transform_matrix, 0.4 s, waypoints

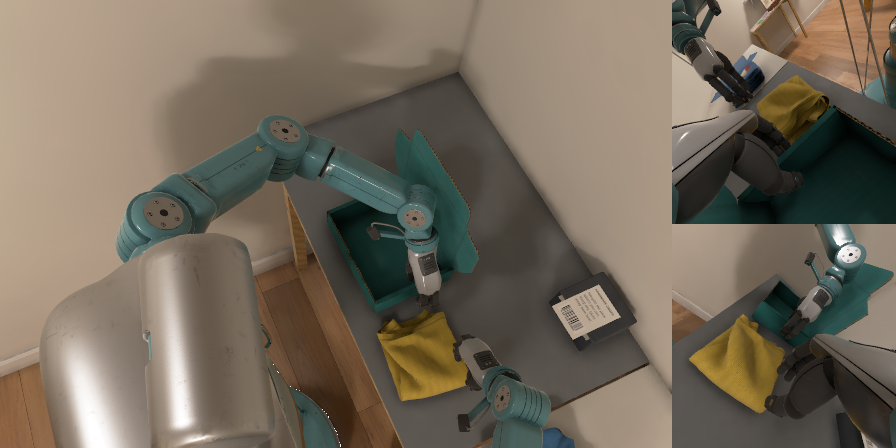R 477 -67 88, 0 0 -100, 17 98 0, 34, tips 15 22 124, 21 71 125, 4 71 125. L 476 129 49, 0 10 -99, 1 99 10, 36, tips 15 -21 124, 21 -72 125, 5 -72 126. Base. Camera 149 -199 1254, 17 40 -90, 92 -40 0
right matrix: -0.985 0.175 0.000 0.477 0.175 0.985 0.003 -0.067 0.000 0.003 -1.000 0.088; gripper: 0.034; thumb: 0.015 0.022 0.124; index: 0.021 0.071 0.125; middle: 0.004 0.071 0.125
left matrix: -1.000 0.011 0.001 0.476 0.011 0.995 0.100 0.129 0.000 0.100 -0.995 0.049; gripper: 0.036; thumb: 0.015 -0.021 0.124; index: 0.021 -0.072 0.125; middle: 0.005 -0.072 0.126
base: 0.000 0.000 0.000

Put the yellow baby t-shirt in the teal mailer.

right middle: 0.004 0.072 0.125
left matrix: -1.000 0.020 0.000 0.471 0.020 0.996 0.092 0.125 0.001 0.092 -0.996 0.093; thumb: 0.015 -0.022 0.125; index: 0.021 -0.071 0.125; middle: 0.005 -0.071 0.125
